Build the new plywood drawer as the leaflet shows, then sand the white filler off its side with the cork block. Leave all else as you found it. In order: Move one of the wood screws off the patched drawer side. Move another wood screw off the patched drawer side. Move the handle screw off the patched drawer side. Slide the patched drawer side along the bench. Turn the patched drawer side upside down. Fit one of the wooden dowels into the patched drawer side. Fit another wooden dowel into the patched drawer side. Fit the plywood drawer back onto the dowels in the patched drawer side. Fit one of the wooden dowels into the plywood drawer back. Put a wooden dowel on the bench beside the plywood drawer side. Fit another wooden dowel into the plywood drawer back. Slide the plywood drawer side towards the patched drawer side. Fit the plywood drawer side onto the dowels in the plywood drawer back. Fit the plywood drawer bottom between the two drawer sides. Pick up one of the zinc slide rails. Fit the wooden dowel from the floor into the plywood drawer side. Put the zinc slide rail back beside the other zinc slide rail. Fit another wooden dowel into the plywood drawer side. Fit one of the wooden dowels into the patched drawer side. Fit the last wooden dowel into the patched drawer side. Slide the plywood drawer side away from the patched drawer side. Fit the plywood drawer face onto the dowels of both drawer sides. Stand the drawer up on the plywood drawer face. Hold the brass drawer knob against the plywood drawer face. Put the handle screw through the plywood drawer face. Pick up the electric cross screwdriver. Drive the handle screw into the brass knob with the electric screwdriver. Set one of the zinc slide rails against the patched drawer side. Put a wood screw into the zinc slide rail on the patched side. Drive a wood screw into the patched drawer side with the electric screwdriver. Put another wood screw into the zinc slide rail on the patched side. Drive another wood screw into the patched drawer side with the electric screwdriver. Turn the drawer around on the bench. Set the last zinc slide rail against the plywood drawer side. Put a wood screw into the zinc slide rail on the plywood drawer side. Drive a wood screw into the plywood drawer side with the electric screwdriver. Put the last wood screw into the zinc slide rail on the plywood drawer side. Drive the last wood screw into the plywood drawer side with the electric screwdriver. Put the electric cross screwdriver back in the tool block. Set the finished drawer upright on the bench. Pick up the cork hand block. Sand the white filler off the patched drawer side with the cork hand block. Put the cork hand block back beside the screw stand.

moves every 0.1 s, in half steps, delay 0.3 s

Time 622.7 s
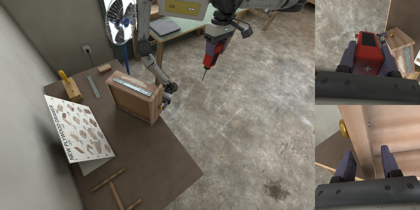C558 R512703375453500412412505547049e483650452 L562593376513598485412504454042e632555414

hold
R500500500
R500500500500500500460
R499500498500500500460
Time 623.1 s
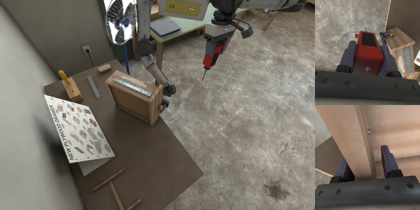C558 R509703370453501412412505547049e484649451 L562593376513598485412504454042e632555414

R500500500500500500460
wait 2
R500500500500500500460
R502500499500500500466
hold
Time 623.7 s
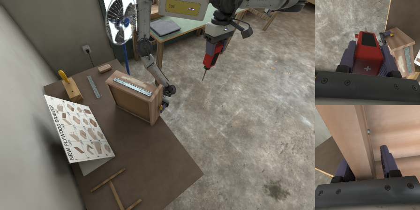C558 R509703370453501412412505547043e484649451 L562593376513598485412504454042e632555414

hold
hold
hold
hold
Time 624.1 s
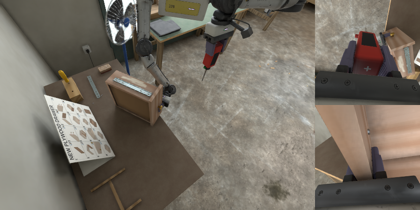C558 R509703370453501412412505547018e484649451 L562593376513598485412504454042e632555414

R494480502495502494500e477486489
R486460505491502484500
R479444505489502481500
R479444505487502479500
R479446508489502481500
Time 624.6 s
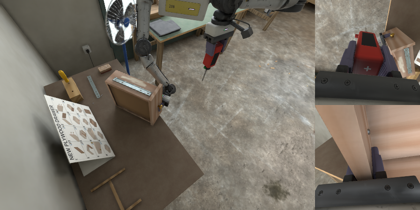C558 R509701370454501411412508546018e482648451 L562593376513598485412504453042e632555414

R479446508489502481500
R479446508489502481500
R479448508489502481500
R478450511489502481500
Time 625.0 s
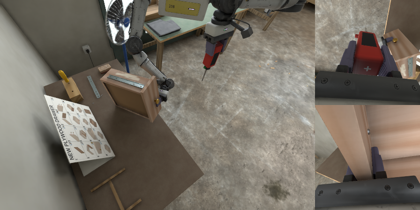C558 R504690372454501411414523545018e469644448 L562593376513598485412504454042e632555414

R477450509489502481500
R475452511489502481500e458480504
R475454511489500481500e458480504
R475454513489500481500e457482509
